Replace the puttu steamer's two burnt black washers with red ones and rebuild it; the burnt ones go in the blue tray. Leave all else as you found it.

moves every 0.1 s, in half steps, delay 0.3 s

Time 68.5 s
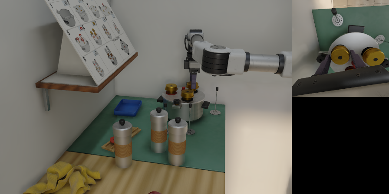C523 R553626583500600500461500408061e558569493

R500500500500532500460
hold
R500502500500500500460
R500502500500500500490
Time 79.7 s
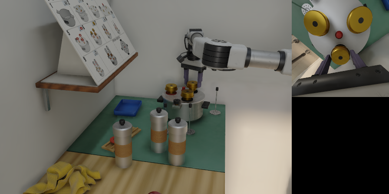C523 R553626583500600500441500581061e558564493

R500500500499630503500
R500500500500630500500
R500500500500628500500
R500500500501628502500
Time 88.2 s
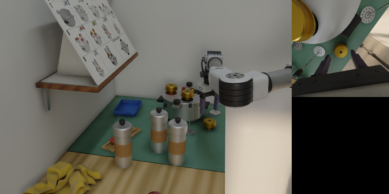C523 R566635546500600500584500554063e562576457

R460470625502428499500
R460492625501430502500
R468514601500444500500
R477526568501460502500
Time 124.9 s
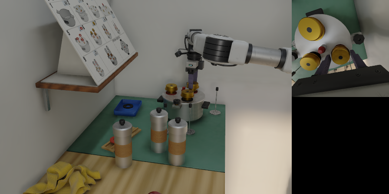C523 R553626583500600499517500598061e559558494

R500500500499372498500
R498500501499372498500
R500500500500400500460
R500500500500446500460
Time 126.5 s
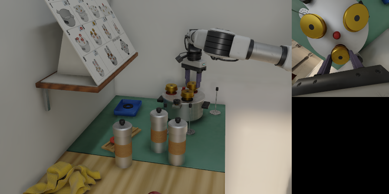C523 R553626583501600500450500587052e559556494

R502500499502628504500
R502500499501628502500
R501500497501628502500
R501500497501626502500
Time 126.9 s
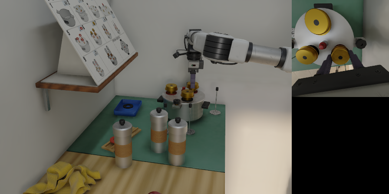C523 R553626583500600499537501593052e559558494

R501500497500626500500
R499500498498628501500
R499500498499628503500
R499500498499628503500
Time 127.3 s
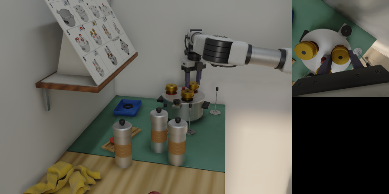C523 R553626583500600500595500530052e558561494

R499500498499628503500
R499500498502628504500
R499500498502626504500
R499500498502626504500
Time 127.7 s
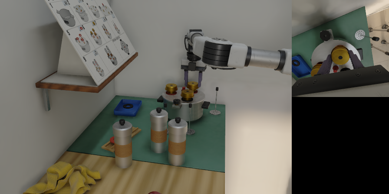C523 R554626583501600500576499435052e558563494

R497500499502628504500
R497500499504628503500
R497500499504628503500
R497500499504628503500
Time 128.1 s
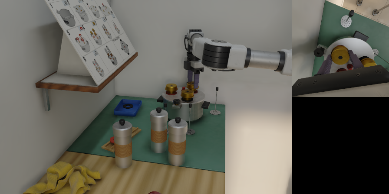C523 R554626583501600499509499400052e558564494

R497500499503628501500e498516492
R497500499503626501500
R497500499503600501500
R498500501503554501500
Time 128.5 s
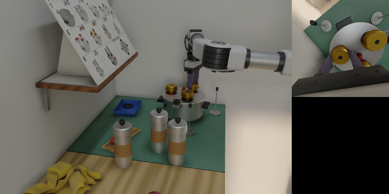C523 R554626583500600499428499431052e558566494

hold
hold
hold
R499500498502498499510
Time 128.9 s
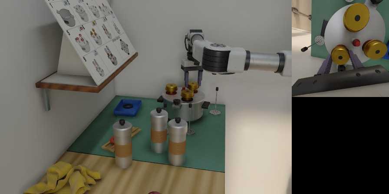C523 R554627583500600500402500480052e558567493

R500500500502498499509
hold
R500500500500500500500
hold
R500500500
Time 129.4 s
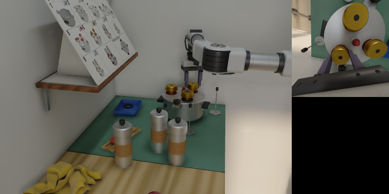C523 R554627583500600500402500480062e558567493

R500500500502474499500
R500500500502426499500
R500500500499388498500
R500500500499372498500
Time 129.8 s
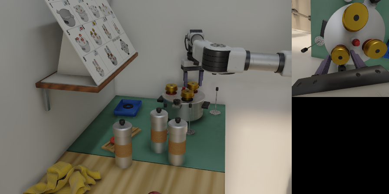C523 R554627583500600500405500468061e558567493

R500500500499372498500
R500500500502372499500
R500500500502372499500
R500500500499370498500
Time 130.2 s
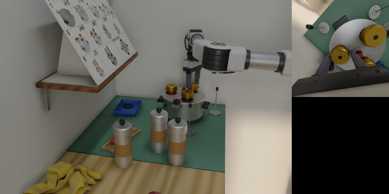C523 R554627583500600500453500412061e558566493

R500500500499372498500e501496502
R500500500499372498500
R500500500502372499500
R498498501502372499500
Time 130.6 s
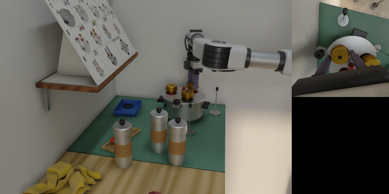C523 R553626583500600500540500408061e558564493

R500500500499372498500
R500500500499370498500
R500500500499372498500e501494502
R500500500502372499500
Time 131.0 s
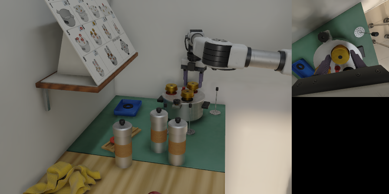C523 R553626583500600500597500474061e558562493

R500500500502372499500
R500500500500372500500
R500500500499372498500
R500500500499372498500e501492502
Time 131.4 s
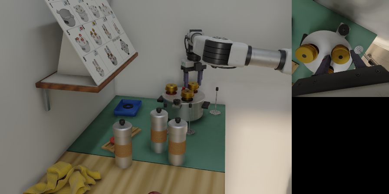C523 R553626583500600500580500560061e558561493

R500500500499372498500
R500500500500372500500
R501500502500370500500
R502500499502370499500
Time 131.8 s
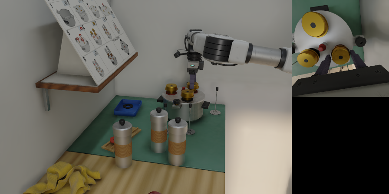C523 R553626583500600500503500600061e559558494

R500500500501398497460
R500500500499446498460
R500500500500484500460
hold
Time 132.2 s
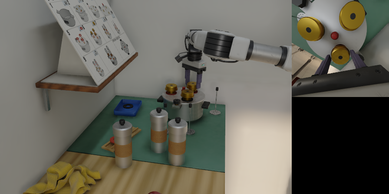C523 R554627583500600500427500569061e559555494

R500500500500502500460
R500500500500502500490
R500500500500528500490
R500500500498574501490
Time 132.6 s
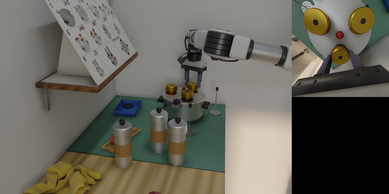C523 R553627583500600500423500563053e559555494

R500500500499612503500
R500500500499626503500
R500500500501628502500
R500500500501628502500
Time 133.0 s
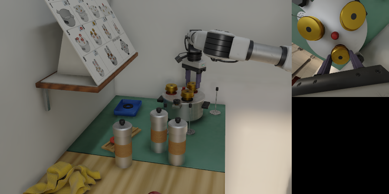C523 R553627583500600500457500590052e559556494

R499500498501630502500
R499500498501630502500
R499500498501628502500e497518495
R499500498501628502500
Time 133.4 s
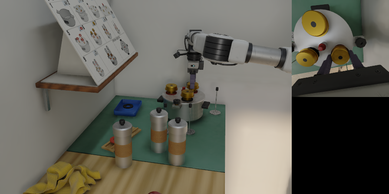C523 R553627583500600500544500590052e559559494

R499500498501628502500
R499500498501628502500
R499500498501628502500
R499500498502628504500
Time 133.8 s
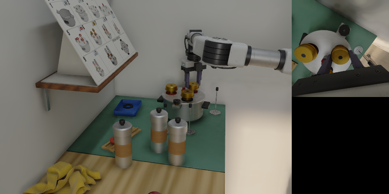C523 R554627583501600500598500522052e558562494

R499500498502628504500
R499500498502628504500
R499500498502630504500
R497500499502630504500
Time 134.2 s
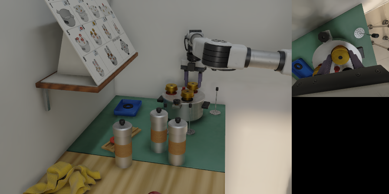C523 R554627583501600500578499437052e558564493

R497500499503628505500
R497500499504628503500
R497500499504628503500
R499500498503628501500
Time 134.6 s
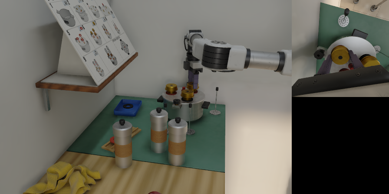C523 R554627583501600499499499400052e558565494

R499500498503628501500
R499500498503628501500
R497500499503602501500
R499500498502554499500
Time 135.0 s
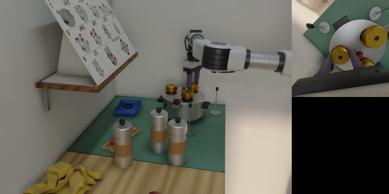C523 R554627583500600499421499438052e558566494

hold
hold
hold
R499500498502500499510
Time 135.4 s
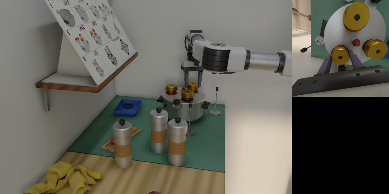C523 R554627583500600500402500480052e558566493

R499500498502500499509
hold
R500500500
R501500502500472500500
R501500502499424498500e500506504
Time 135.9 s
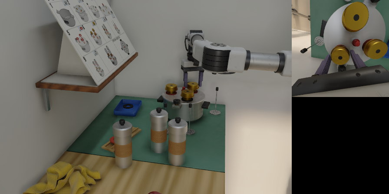C523 R553627583500600500402500481061e558567493

R500500500499388498500
R498502501499374498500
R500500500500372500500
R500500500502372499500
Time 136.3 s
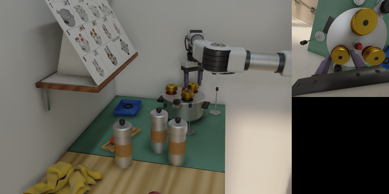C523 R554627583500600500427500432061e558567493

R500500500502372499500
R499500498501372497500
R500500500499372498500
R500500500499372498500
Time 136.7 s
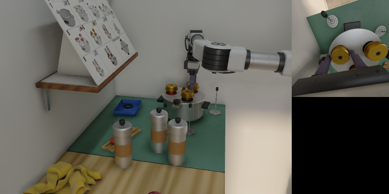C523 R553627583500600500496500400061e558566493

R501500502499372498500
R500500500502372499500
R500500500502372499500e500498500
R499500498499372498500
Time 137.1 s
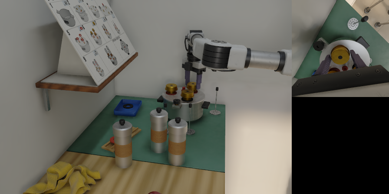C523 R553627583500600500576500435061e558564493

R500500500499372498500
R500498500500372500500
R502498499502372499500
R500500500502372499500
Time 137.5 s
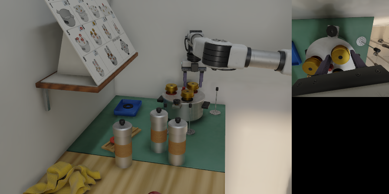C523 R553627583500600500598500518061e558562494

R500502500499372498500
R500500500499372498500
R500498500499398498460e501494502
R500500500500446500460
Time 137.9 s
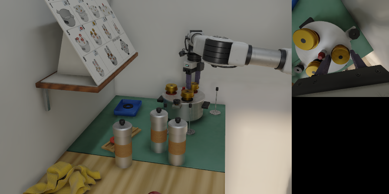C523 R553627583500600500547500588061e559560494

R500502500500484500460
hold
R500500500500500500460
R500500500500500500490
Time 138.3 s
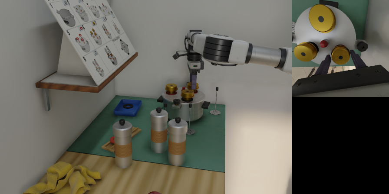C523 R553627583500600500502500600053e559559494

R500500500500500500490
R500500500500500500490
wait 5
R500500500500538500500
R500500500500576500500
R500500500500596500500
R499500498501596502500
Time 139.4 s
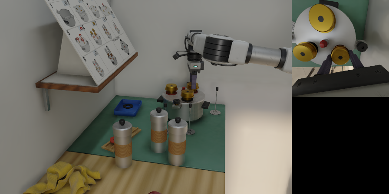C523 R553627583500600500504500600053e559559494

R499500498501596502500
R499500498501596502500
R499500498501596502500
R499498498501596502500
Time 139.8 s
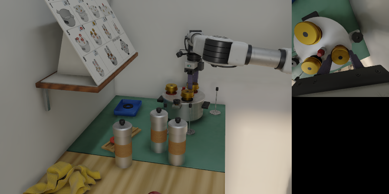C523 R553627583500600500564500577053e558561494

R499498498499598503500
R499498498499594503500
R499498498499574503500
R499498498501554502500
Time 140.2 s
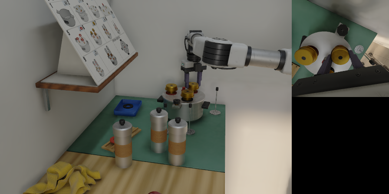C523 R554627583501600500598499520053e558562493

R499498498502542504500
R499498498502540504500
R499498498500540504500
R499498498500540504500
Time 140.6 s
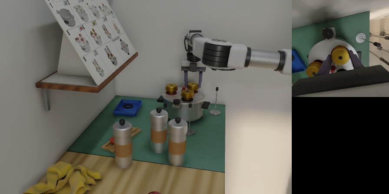C523 R554627583501600500596499472053e558563493

R497498499502538504500
R497498499502538504500
R497498499502538504500
R497498499502540504500
